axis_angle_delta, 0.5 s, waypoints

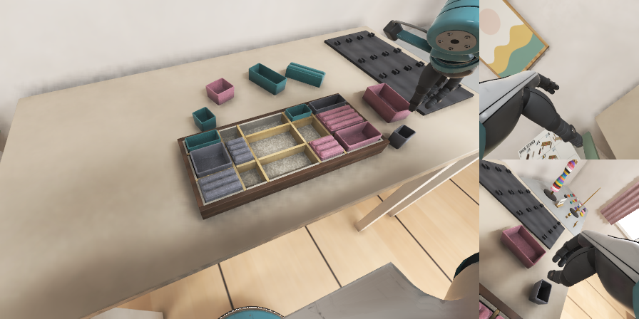R 398 -517 91, 1 -6 -100, 10 -99 6, 19, tips 15 30 124, 21 63 126, 4 64 126. L 460 302 376, 57 0 -82, -82 1 -57, 96, tips 15 12 123, 21 -106 124, 4 -106 125. Base. Head -22 54. Camera 198 -27 393, 55 -22 -81, -37 -93 0

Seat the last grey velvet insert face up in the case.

right position: -1.9 0.7 -1.3; rotation: -0.08 0.00 1.00 8.1; gripper: 1.9; thumb: 0.0 0.0 0.0; index: 0.0 0.0 0.0; middle: 0.0 0.0 0.0
left position: 0.0 0.0 0.0; rotation: 0.69 0.09 0.72 0.1; thumb: 0.0 0.0 0.0
base: 0.0 0.0 0.0
